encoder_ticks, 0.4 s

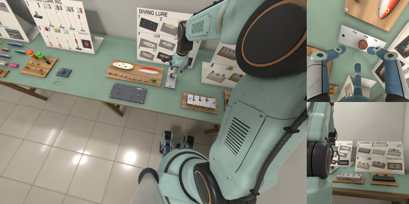R joints -19 24 94 -5 52 31, 468 168 93, -1 -1 -100, 99 -16 -1, 57, tips 0 -42 147, 30 17 147, -29 17 147. Torso joints 160. Base. Camera 36 222 624, 35 7 -93, 21 -98 0
1827,2321,3123,1993,2637,2403,57,0,-42,147,30,17,147,-29,17,147,160,0,0,2048

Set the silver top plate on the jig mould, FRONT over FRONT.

1820,2351,3093,1992,2633,2630,23,0,-27,144,17,9,142,-17,10,142,160,0,0,2048
